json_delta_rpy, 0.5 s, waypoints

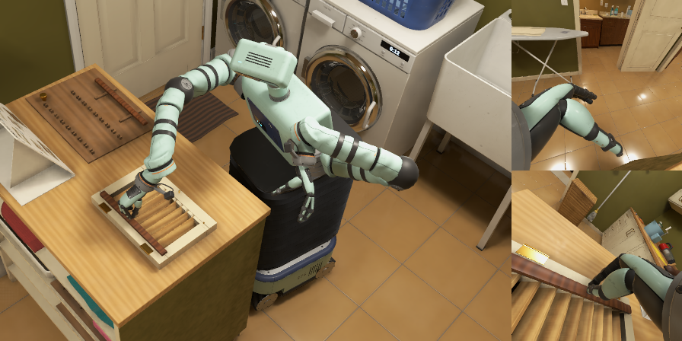R 691 93 67, 0 0 -100, 99 -14 0, 0, tips 13 35 104, 15 43 105, 6 37 54. L 370 399 255, 72 2 -69, 26 -93 25, 81, tips 13 10 103, 18 -89 104, 3 -89 105. Base. Camera 1101 1128 1505, -43 -52 -74, -83 55 10

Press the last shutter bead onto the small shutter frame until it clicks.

{"right": {"position": {"x": -11.8, "y": -29.4, "z": 33.3}, "rotation": {"roll": -1.1, "pitch": 0.0, "yaw": 1.0}, "grip": 0.19, "thumb": {"thumb_x": -0.1, "thumb_y": -18.0, "thumb_z": -0.1}, "index": {"index_x": -1.9, "index_y": 18.4, "index_z": 0.0}, "middle": {"middle_x": 0.0, "middle_y": -1.1, "middle_z": 7.1}}, "left": {"position": {"x": -0.1, "y": 0.3, "z": -0.4}}, "base": {"forward": 0.0, "left": 0.2, "turn_left": 0.0}}
